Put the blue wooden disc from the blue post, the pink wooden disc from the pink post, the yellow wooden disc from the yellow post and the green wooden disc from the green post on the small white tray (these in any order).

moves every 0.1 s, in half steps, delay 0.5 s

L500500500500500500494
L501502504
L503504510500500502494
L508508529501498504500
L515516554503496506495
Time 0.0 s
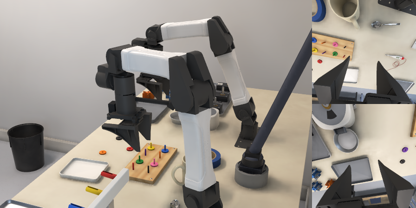C522 R507650640502600499463500407075 L490639519502600499463500407075

L524526580503492508500
L527532598505490511494
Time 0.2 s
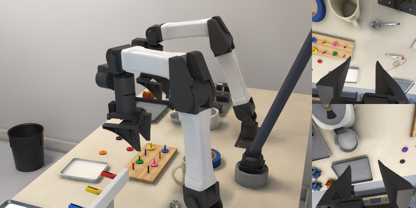C522 R507650640502600499463500407075 L490639519502600500463500407069

L530534609504490513500
L529534613506492515494
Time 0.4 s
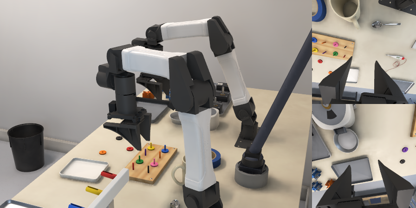C522 R507650640502600499463500407075 L490639520501600500463500407063

L532534611506492515500
L531534613506490515494
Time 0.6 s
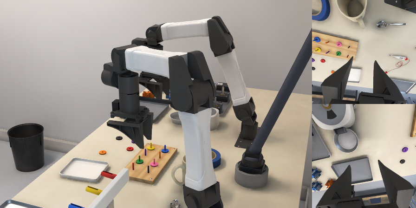C522 R507650640502600499463500407075 L492640526498600501464501407058

L532534609504490515500
L530534605504492513500
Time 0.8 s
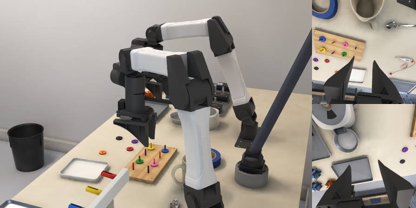C522 R507650640502600499463500407075 L495644535495600502467501405052

L528534591505494511500
L522534576505494509500
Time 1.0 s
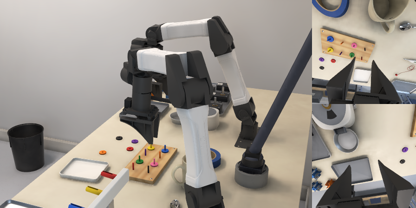C522 R507650640502600499463500407075 L498647546490599504470501405046

L517534555503496506500
L509536536501498504500
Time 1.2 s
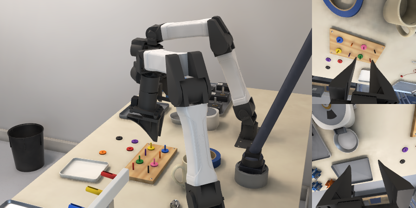C522 R507650640502600499463500407075 L501650556485599506473501404040

L506536519
L503536508500498502500
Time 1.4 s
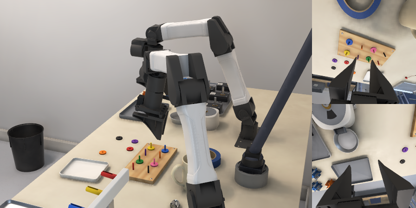C522 R507650640502600499463500407075 L504653566481598507476502403040

L502534502
L500532500
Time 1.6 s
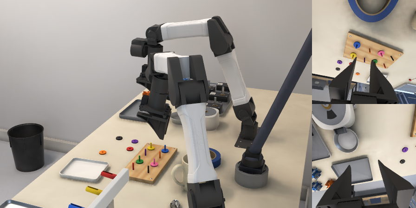C522 R507650640502600499463500407075 L506656572478597508477503403040

L500524500
hold
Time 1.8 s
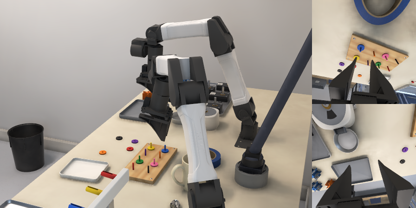C522 R507650640502600499463500407075 L507659575477597508478503403040

hold
hold
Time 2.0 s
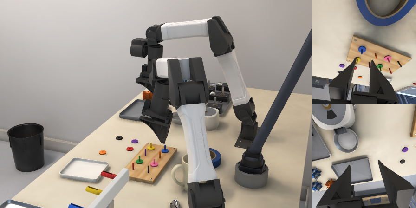C522 R507650640502600499463500407075 L507662575477597508478503402040

L501520506
L503534510
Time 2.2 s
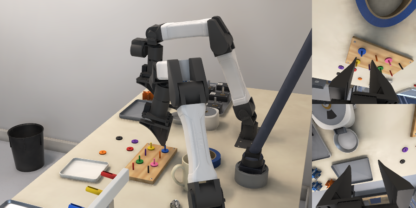C522 R507650640502600499463500407075 L507664576477597508478503402040

L503544510
L501542504
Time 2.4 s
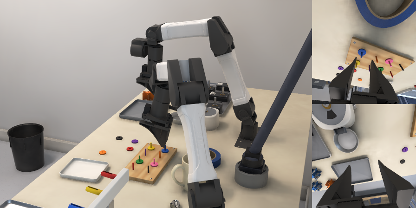C522 R507650640502600499463500407075 L507665576477597508478503402040

L500532502
L500522500
L500514500
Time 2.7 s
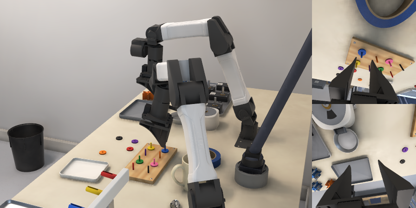C522 R507650640502600499463500407075 L507665576477597508478503402040

L500514500500500502480
hold
